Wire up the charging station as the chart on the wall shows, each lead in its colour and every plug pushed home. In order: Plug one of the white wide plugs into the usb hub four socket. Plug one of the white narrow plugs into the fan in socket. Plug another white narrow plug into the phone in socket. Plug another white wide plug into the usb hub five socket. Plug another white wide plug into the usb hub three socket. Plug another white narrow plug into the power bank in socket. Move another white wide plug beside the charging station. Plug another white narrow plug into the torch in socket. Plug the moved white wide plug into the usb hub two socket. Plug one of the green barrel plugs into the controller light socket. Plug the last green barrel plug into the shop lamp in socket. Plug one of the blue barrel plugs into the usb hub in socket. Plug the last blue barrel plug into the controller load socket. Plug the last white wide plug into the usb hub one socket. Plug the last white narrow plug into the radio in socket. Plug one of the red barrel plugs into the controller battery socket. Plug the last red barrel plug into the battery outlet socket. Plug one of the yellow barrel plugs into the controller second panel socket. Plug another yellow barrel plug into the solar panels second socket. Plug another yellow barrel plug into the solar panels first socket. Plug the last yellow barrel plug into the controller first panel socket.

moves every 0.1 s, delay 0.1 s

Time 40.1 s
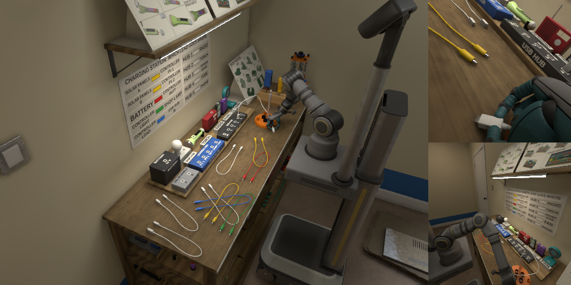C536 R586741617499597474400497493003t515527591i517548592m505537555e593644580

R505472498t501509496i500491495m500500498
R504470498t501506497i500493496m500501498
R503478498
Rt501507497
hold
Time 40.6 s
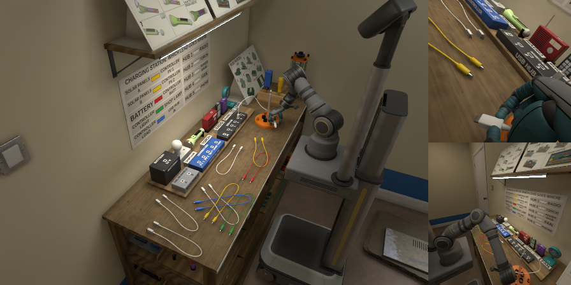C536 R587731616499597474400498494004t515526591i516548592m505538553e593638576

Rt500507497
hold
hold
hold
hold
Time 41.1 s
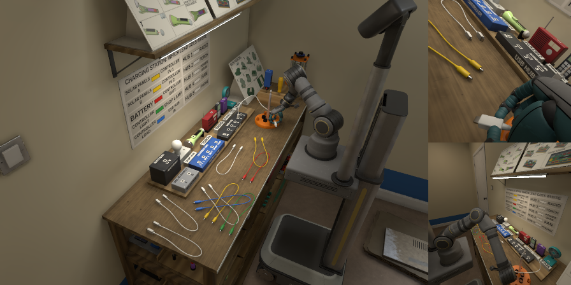C536 R587730616499596474400498494004t514527591i516548592m505538553e593638575

hold
hold
R500489501500498500500
R501477501500496500500
R501461502500493500500
R501451502500490500500
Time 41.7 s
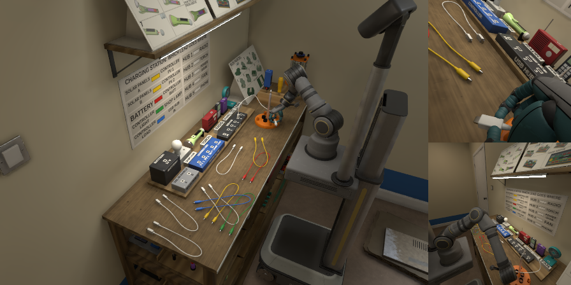C536 R588728616500596474400498492004t514527591i516548592m505538553e594637575

R500444503500489500500e506481485
R500441503500489500500t501508497i501492496e506483485
R501441503500489500500t501509496i501491495
R501442502500489500500t501510495i502490494
R501448502499490500500t501512495i502489493
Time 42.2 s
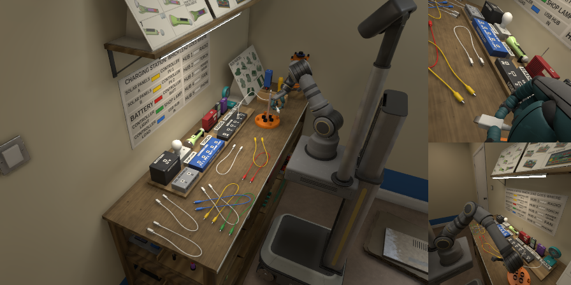C536 R588705617504597475403498478004t514527591i515548592m505538553e597629569

R501455502499491500500t501513494i501488492
R501466502499493500500
R500475501500495500500t502511494i499489493
R500486500t502510495i499490494
Rt502506497i500493496
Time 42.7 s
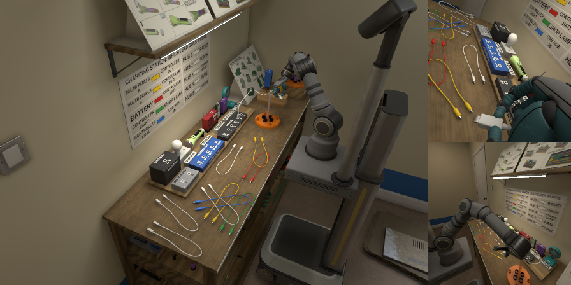C536 R589687618507597475406498466004t513527591i517548592m505538553e600625566

hold
Rt501507497
hold
hold
B500499500
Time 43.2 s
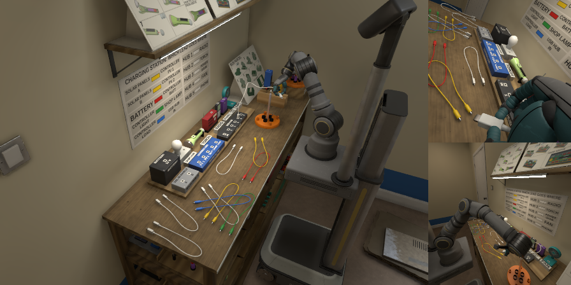C536 R589686618507597475406498465004t514526591i515547592m505538553e601624566

B500492500
B500480500
B500465500
B500452500
B500443500
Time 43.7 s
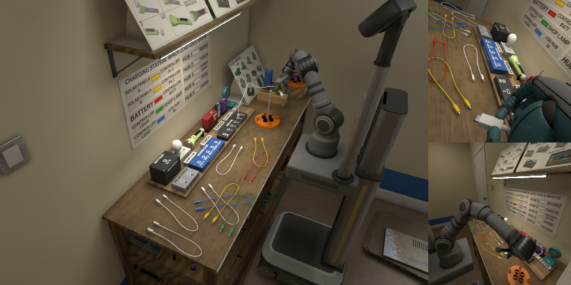C536 R592686624507597475406498465004t514526591i515547592m505538553e604624573

B499438500
B499437499
B500440499
B500447500
B500458500
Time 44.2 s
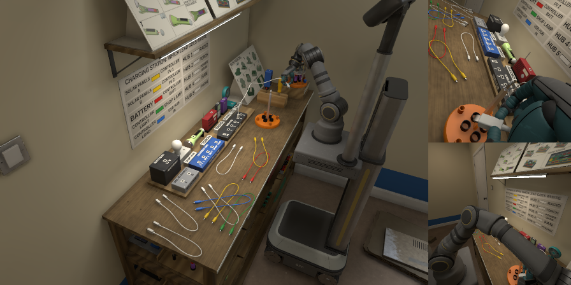C536 R607686652507597475406498465004t514526591i515547592m505538553e618624600

B500471500
B500486500
hold
hold
hold
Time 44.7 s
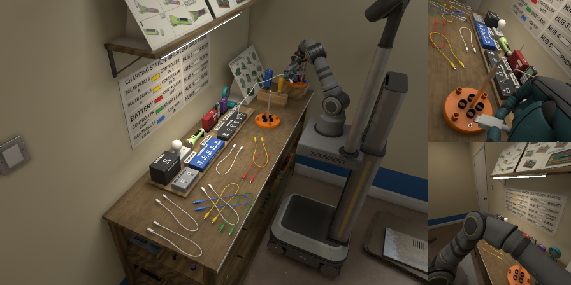C536 R613686663507597475406498465004t514526591i515547592m505538553e624624611

hold
hold
hold
hold
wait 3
R500489500
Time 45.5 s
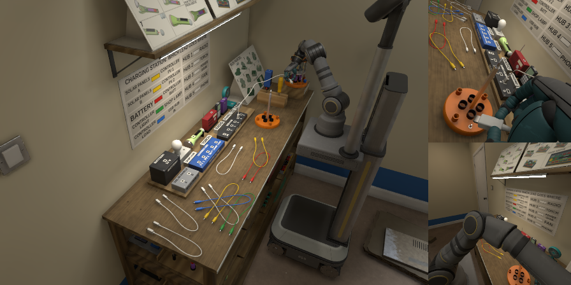C536 R612686663507597475406498465004t514526591i515547592m505538553e624624611

R499477498
R494467489504497502500
R488466478508494504500
R482475466512492506500
R480486459514490507500
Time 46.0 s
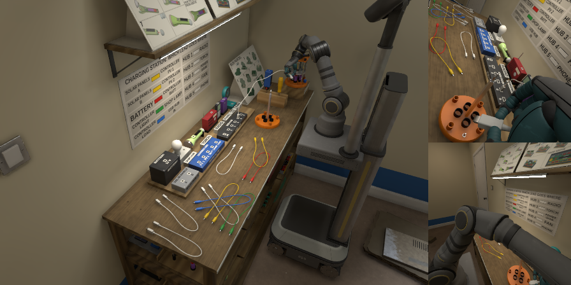C536 R610676659505598481408498461004t514526591i515547592m505538553e627620606

R478495455515489509500t500507498
R477499454515488510500t500508497i502492495
R477501454514489510500t500509496i502491494
R477501454514489510500t501510495i502490493
R479501457513490510500t501511495i501489493
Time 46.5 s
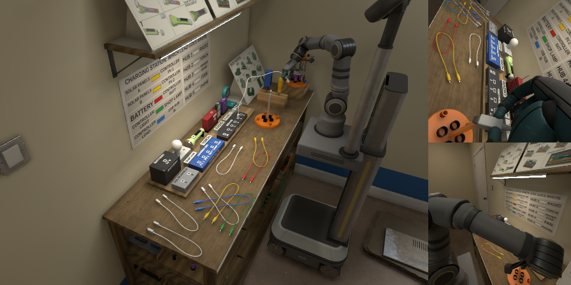C536 R600674641494600503415496447004t513527591i517547592m505538553e645609586

R481500460512490510500t502513494i501488492
R484500467509492508500i503487492
R487500475507494507500
R491500485t502511495i502489493
R496500493502498502500t501508497i501492495
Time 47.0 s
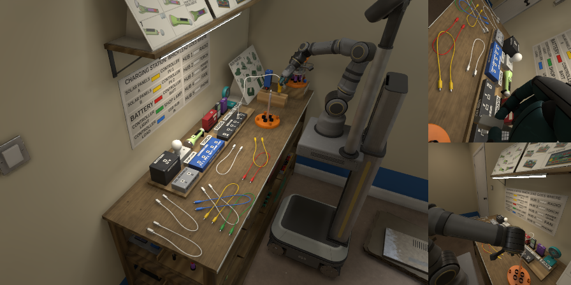C536 R593674626481597516423495437004t513527591i515547592m505538553e665610578

Rt501506498i501493496
hold
hold
R499500501 B500499500
B500493500
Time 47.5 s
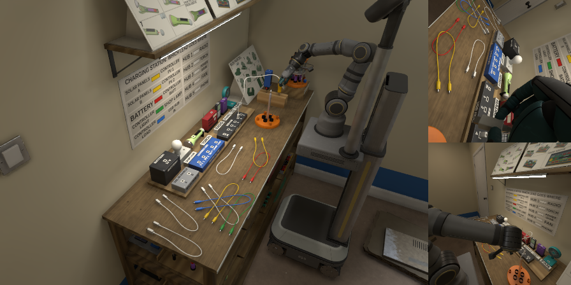C536 R592674625480596517424495436004t513526591i515547592m505538553e667611577

B500481500
B500467500
B500454499
B500445499
B499438500
